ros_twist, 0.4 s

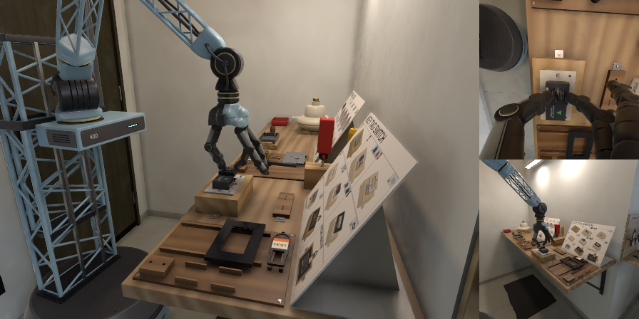R 705 -66 103, 0 0 -100, 99 13 0, 23, tips 0 -25 176, 30 95 176, 0 22 178, -30 105 172. Base. Camera 1051 -843 384, -36 88 -30, 93 37 -1

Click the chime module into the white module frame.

twist: {linear: {x: 0.001, y: -0.004, z: -0.021}, angular: {x: 0.00, y: 0.00, z: 0.00}}
gripper: {position: 0.009}
thumb: {thumb_x: 0.000, thumb_y: 0.000, thumb_z: 0.000}
index: {index_x: 0.000, index_y: 0.000, index_z: 0.000}
middle: {middle_x: 0.000, middle_y: 0.000, middle_z: 0.000}
ring: {ring_x: 0.000, ring_y: 0.000, ring_z: 0.000}
cmd_vel: {linear: {x: 0.000, y: 0.000}, angular: {z: 0.000}}
